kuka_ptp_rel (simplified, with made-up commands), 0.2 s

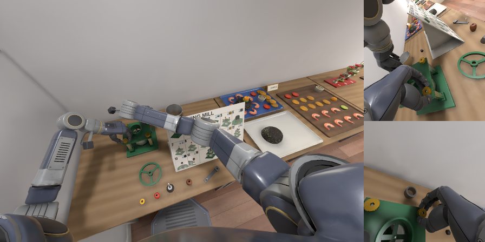R joints -20 64 -61 51 16 -83 77, 578 127 136, 0 1 -100, 97 -23 0, 17, tips 15 28 124, 24 60 125, 7 61 126, -10 40 59, -21 40 54. L joints 63 46 -67 90 75 -86 -55, 462 226 136, -1 0 -100, -34 94 0, 17, tips 16 -29 124, 24 -62 126, 6 -62 125, -10 -41 58, -21 -40 53. Torso joints 697. Base. Camera 108 -11 691, 61 -10 -79, -17 -99 0

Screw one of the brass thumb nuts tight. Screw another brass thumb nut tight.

R: PTP_REL {A1 -4.59, A2 1.86, A3 2.06, A4 -6.66, A5 -1.25, A6 -3.95, A7 8.05}
R: GRIP(2.2)
R: SET_ring({ring_x 0.0, ring_y 0.5, ring_z -1.5})
R: SET_little({little_x -0.3, little_y 0.8, little_z -1.0})
L: PTP_REL {A1 -3.47, A2 2.83, A3 0.70, A4 -4.67, A5 4.52, A6 -3.57, A7 -9.27}
L: GRIP(2.6)
L: SET_ring({ring_x -0.5, ring_y -0.8, ring_z -1.4})
